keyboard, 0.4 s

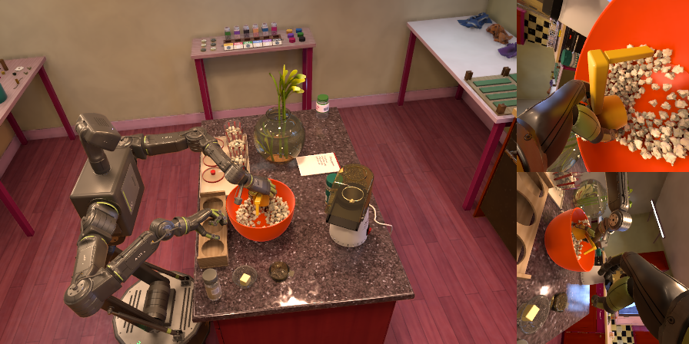R -215 1099 937, 71 70 -6, 32 -25 91, 42, tips 15 19 124, 24 75 125, 6 76 125, -10 40 66, -21 39 59. L -74 1234 1225, -7 91 41, -99 -9 4, 67, tips 17 -6 125, 21 -88 126, 4 -89 125, -13 -90 121, -28 -85 109. Base. Camera 2267, -5 66 75, 100 7 0

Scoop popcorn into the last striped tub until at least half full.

L> r45 s5 i13 e1 l1 x15
